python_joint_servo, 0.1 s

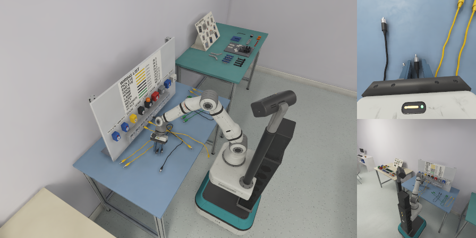R joints -17 29 106 39 47 -109, 540 254 19, -6 47 -88, 99 13 0, 27. Torso joints 349. Base. Camera -20 948 1254, 34 -60 -72, -87 -49 0
arm.servo_j([-0.292, 0.508, 1.848, 0.688, 0.828, -1.900])
arm.gripper.move(0.027)
torso.move(0.349)
base.move(0.000, 0.000, 0.000)

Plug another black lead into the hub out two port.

arm.servo_j([-0.282, 0.508, 1.851, 0.687, 0.830, -1.909])
